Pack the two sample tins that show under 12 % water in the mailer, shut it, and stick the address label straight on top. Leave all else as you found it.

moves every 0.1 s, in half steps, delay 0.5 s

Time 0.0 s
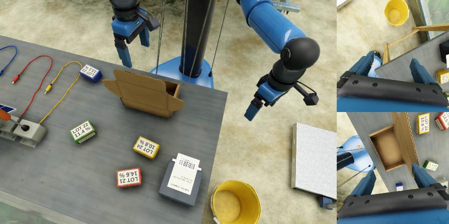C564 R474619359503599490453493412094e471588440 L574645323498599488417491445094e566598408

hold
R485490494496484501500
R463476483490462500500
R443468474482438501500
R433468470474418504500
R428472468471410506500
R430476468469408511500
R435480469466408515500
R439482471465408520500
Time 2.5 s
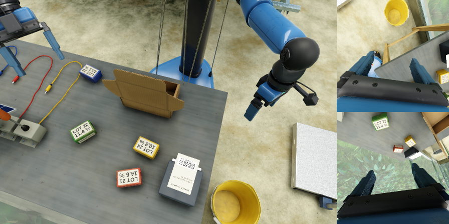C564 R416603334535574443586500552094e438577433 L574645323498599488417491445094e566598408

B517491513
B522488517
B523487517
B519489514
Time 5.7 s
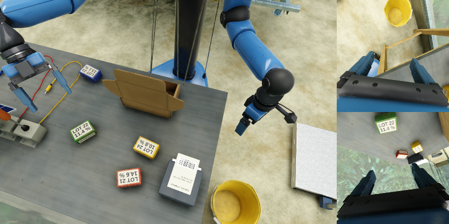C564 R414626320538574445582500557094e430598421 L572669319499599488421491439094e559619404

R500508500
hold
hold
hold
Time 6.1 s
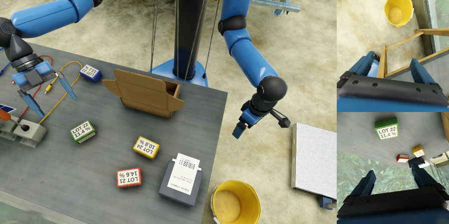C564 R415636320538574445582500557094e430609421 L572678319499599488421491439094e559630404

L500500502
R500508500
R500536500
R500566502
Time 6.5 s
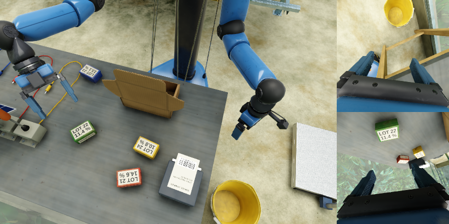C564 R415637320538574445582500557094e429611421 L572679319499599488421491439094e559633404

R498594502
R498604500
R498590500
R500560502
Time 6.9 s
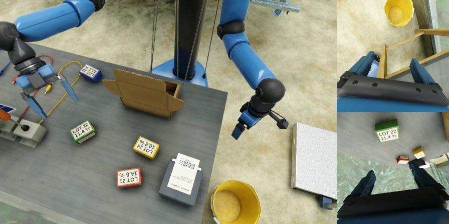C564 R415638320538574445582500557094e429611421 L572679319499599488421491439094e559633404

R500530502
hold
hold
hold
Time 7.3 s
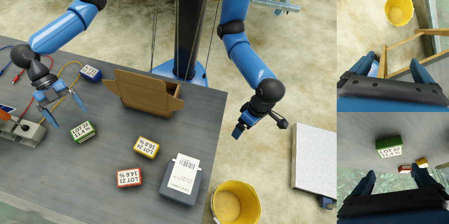C564 R414661320539574445582500557094e430612422 L572679319499599488421491439094e559633404

R507524489
R514548479
R516552477
R512544479
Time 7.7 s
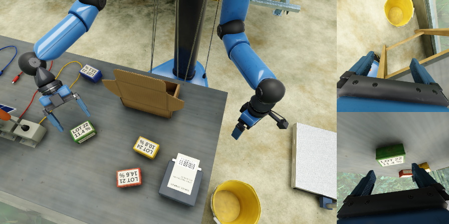C564 R414664320538574445582500557094e430612422 L572679319499599488421491439094e559633404

R507524489
R502506498
hold
R500498500500500500478
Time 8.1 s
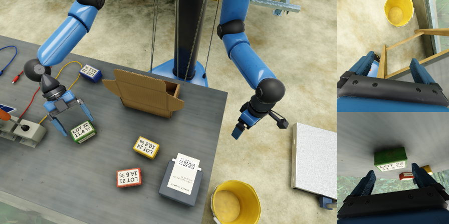C564 R416671317538574445582500557094e430610420 L572679319499599488421491439094e559633404

R500498500
hold
hold
hold
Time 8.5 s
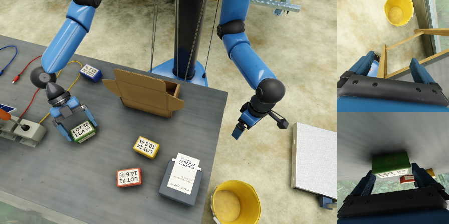C564 R418676315538574445582500557094e429605415 L572679319499599488421491439094e559633404

hold
hold
hold
R493470509
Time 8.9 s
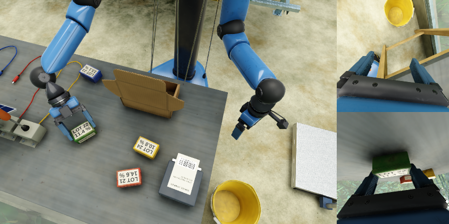C564 R418676315538574445582500557081e429605415 L572679319499599488421491439094e559633404

R488440521
R493432539
R503438556
R507446576500502498500
R508450590500504500500
R510456595500510504500
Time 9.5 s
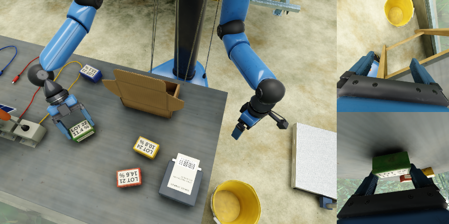C564 R417672316538574445582500557081e429607417 L572679319499599488421491439094e559633404

R513464599503520510500
R519470599503530514500
R537474597501544516500
R556478595500556518500
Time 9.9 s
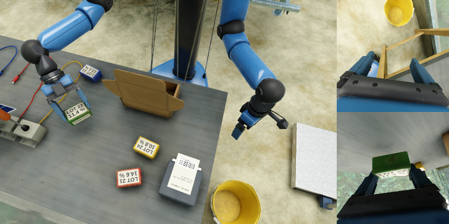C564 R417659330537575445583500555081e434619430 L572679319499599488421491439094e559633404

R578482571495562512500
R598488542490562505500
R611496510490554495500
R621506483489544487500
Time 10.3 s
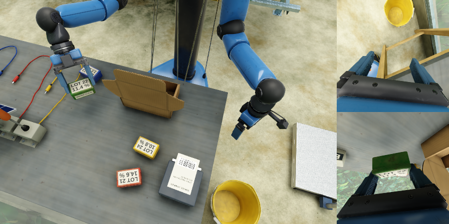C564 R420651352519578440592507539081e444630449 L572679319499599488421491439094e559633404

R623518465492530483500
R619524456495518484500
R599522457497512486500
R573518466497506490500
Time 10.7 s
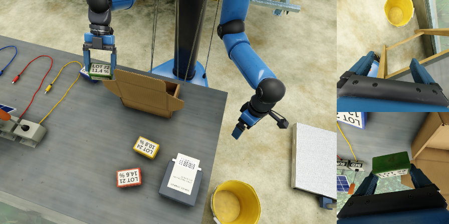C564 R439648365484576437599515493081e459635473 L573679319499599488421491439094e559633404

R540510478
R513504493500500498500
hold
hold
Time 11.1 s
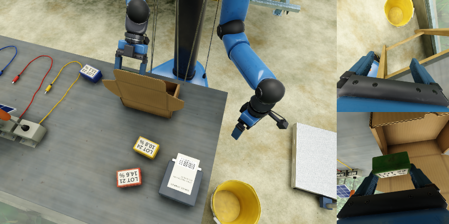C564 R465651357479574436596503472081e460635470 L572679319499599488421491439094e559633404

hold
R500498500
hold
hold
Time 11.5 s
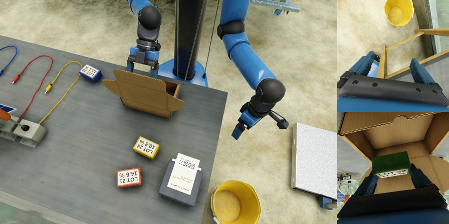C564 R472654354480574436595500470081e462635464 L572679319499599488421491439094e559633404

R498498500
hold
R500498500
hold
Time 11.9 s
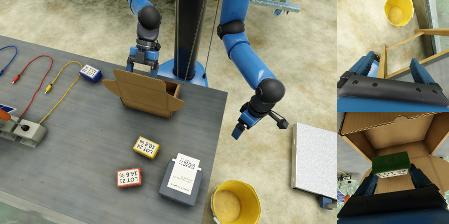C564 R472654354480574436595500470081e462635464 L572679319499599488421491439094e559633404

R500506498
R497526492
R497546486
R497556484 L500500500
R497558486
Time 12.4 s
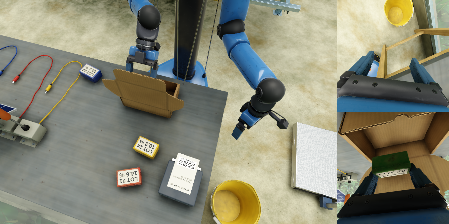C564 R472653353480574436595500470081e462635464 L572679319499599488421491439094e559633404

R497558490
R497550494
R500536498
R500522500500500500510
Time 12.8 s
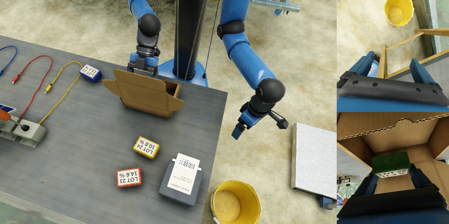C564 R471662351480574436595500470081e462635464 L572679319499599488421491439094e559633404

R500510500500500500509
hold
hold
hold
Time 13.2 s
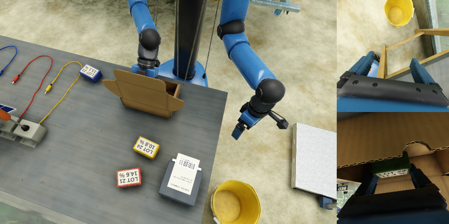C564 R471673349480574436595500470081e462635464 L572679319499599488421491439094e559633404

hold
hold
hold
R503470510 L471490494
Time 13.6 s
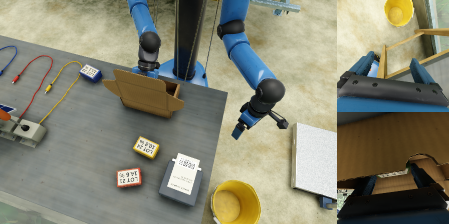C564 R471675349480574436595500470090e462635463 L572679319499599488421491439094e559633404

R506438520 L441478487500500500496
R508428525 L414466479500498504500
R505432530 L397458475501496508493
R489444531496500498500 L387454474504494518500
R465458531494500499500 L383454474508488525496
R431468538498498496500 L381454474513484531500
R408472548501496492500 L381454472517482535500
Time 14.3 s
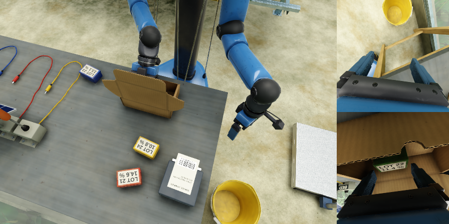C564 R471668351480574436595500470090e462635465 L566677318499599488421491439094e558632403

R398476551505498492500 L379458472521478534500
R400480549507498491500 L379466472527476530500
R421486539507498493500 L379484470532476521500
R446490525 L383502468533476513500
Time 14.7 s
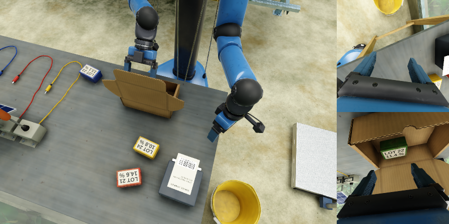C564 R469656358481573434595499470090e460635470 L542668312488599490426484435083e553630395

R471494513 L391522469528480504500
L405536470524486498500
L430536478514492499500
R500500500 L457528486506496499500
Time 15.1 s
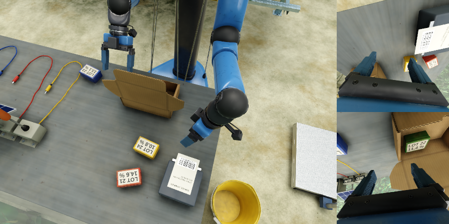C564 R447650369488576436596493473090e459635480 L515659306465594502442480421083e548623381

L481516494
L496504496
hold
hold
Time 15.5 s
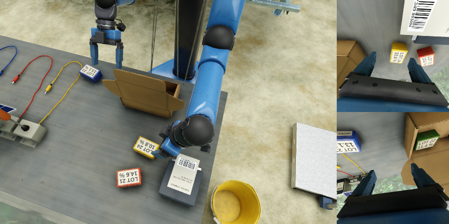C564 R440649372489577438596492473090e460635481 L491663299461590517455497411083e537611366

L488526505500498500496
L477548512500498500493
L473552514
L479542510
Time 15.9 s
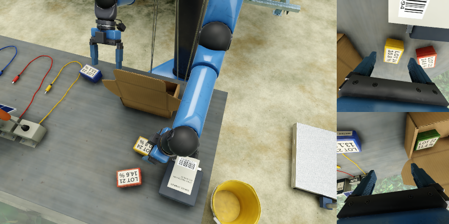C564 R440649372488577438596492473090e460635481 L485667298461590519456500410083e533605362

L489524507
hold
hold
L500500500500500500468
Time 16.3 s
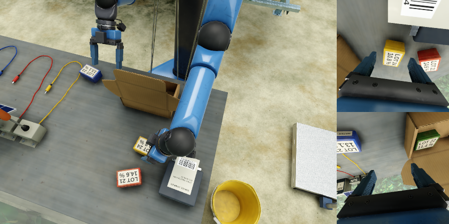C564 R440649372488577438596492473090e460635481 L482674299460590519457500410076e531604362

L500500500
hold
hold
hold
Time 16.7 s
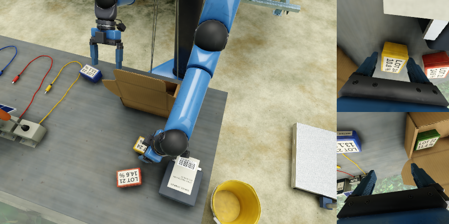C564 R440649372488577438596492473090e460635481 L479678300460590519457500410076e530603361

hold
hold
hold
L510470495
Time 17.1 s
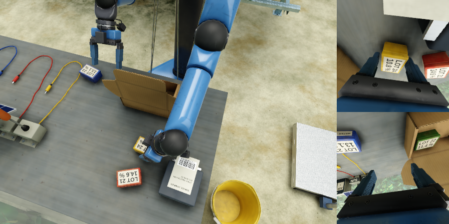C564 R440649372488577438596492473090e460635481 L479678300460590519457500410061e530603361

L519440492
L530422495496500498500
L536414501492500499500
L543412504484498497500
L545414504475494494500
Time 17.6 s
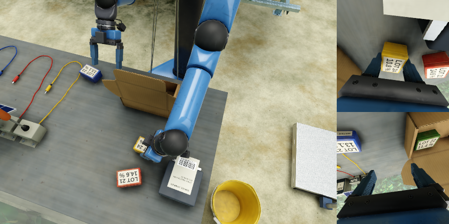C564 R440649372488577438596492473090e460635481 L480676300460590519457500410054e531604362

L549416506465494493500
L553414505455492490500
L557412505447490489500
L565408506437490487500
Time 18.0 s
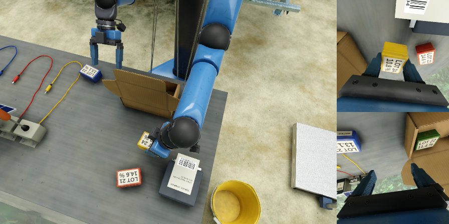C564 R440649372488577438596492473090e460635481 L487660299461591514458496410054e534610366

L567408506435488486500
L557424507447490487500
L539448505465494491500
R500500500502500500500 L518474500482496496500
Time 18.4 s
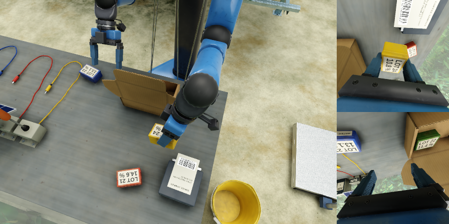C564 R440649372489577438596492473090e460635481 L498641300468593484462471412054e539619377

hold
R500500498
hold
hold
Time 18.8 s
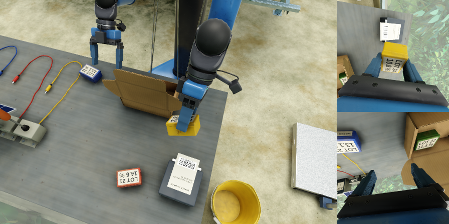C564 R440649372488577438596492473090e460635481 L512623302479579443464439429054e544628393

hold
B495498504
B484493513
B469486524
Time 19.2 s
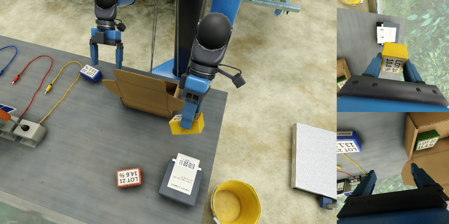C564 R440649372489578438596493473090e460635480 L513622302480578440464438431054e544629394

B458481532
B452479536
B453479536
B460482532
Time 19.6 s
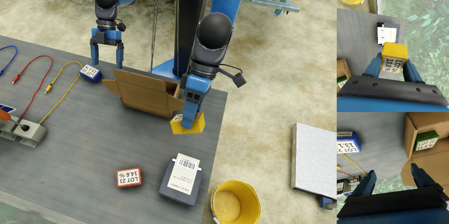C564 R441649372489578438596493474090e460635481 L514622303481578440465438430054e544629395

B472487523
B486494512
hold
hold
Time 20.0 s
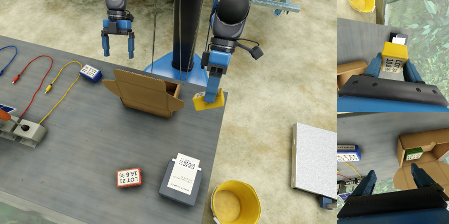C564 R452649387495578437598493483090e460635494 L532621325487578438472437427054e551629415

hold
hold
hold
hold
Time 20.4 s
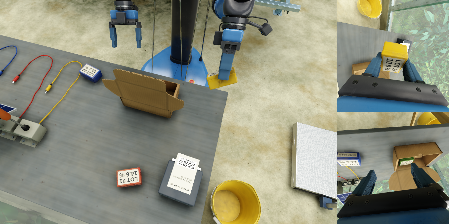C564 R457648396499578437599492489090e459635505 L540621339490577437476437426054e556629434

hold
hold
hold
L498502502500498502500
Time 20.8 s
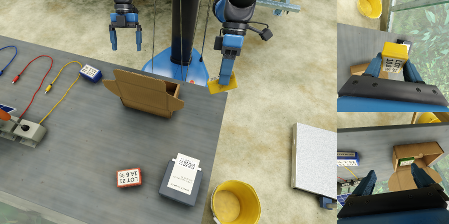C564 R457649393499578437599493489090e459635504 L541622336490578438476438426054e556629432

L480512518505488510500
L459528535511474519500
L436544543516454531500
L422556546521440542500
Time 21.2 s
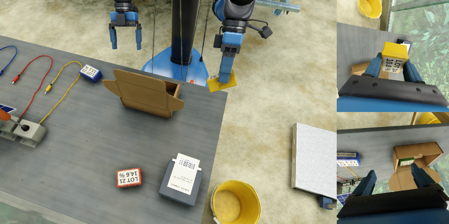C564 R457649394499578437599493489090e459635504 L540622337490578438476437426054e556629433

L416560543522434546500
L417560537522430548500
L415560531522428546500
L413560529522428546500
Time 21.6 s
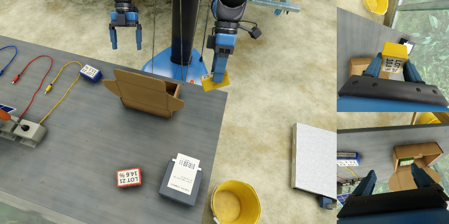C564 R457649394499578437599493489090e459635504 L532628343491581442501442419054e554630438

L414558525521428544500
L416554517517434539500
L431542510512450529500
L449528506509466519500
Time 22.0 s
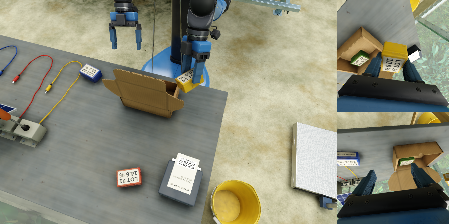C564 R457649394499578437599493489090e459635504 L513642351490587451560466428054e549631442

L474512502505482510500
hold
hold
L502498500
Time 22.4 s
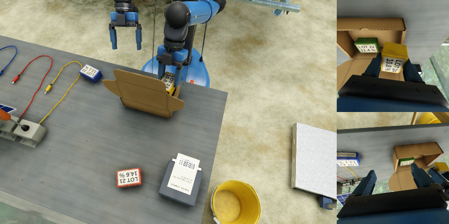C564 R457649394499578437599493489090e459635504 L497653355488589457591493459054e546631442

hold
hold
L500522500
L498546500
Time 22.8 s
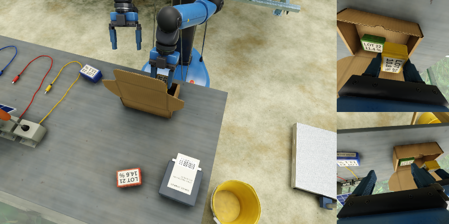C564 R457649394499578437599493489090e459635504 L492656356487590458595500470054e544630441

L500558500
L500560502
L500558502
L500550502
L500538500
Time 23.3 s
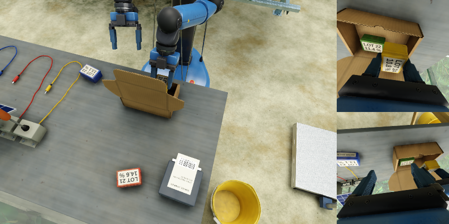C564 R457649394499578437599493489090e459635504 L492658355487590458595500470054e544630442

L502524500500500500510
L502510500500500500507
L500502502
hold
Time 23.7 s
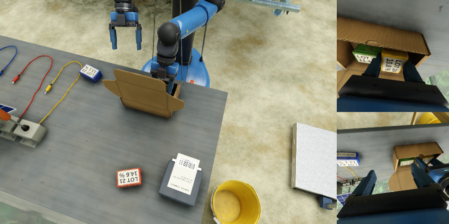C564 R457649394499578437599493489090e459635504 L492671355487590458595500470054e546631444

hold
hold
hold
hold
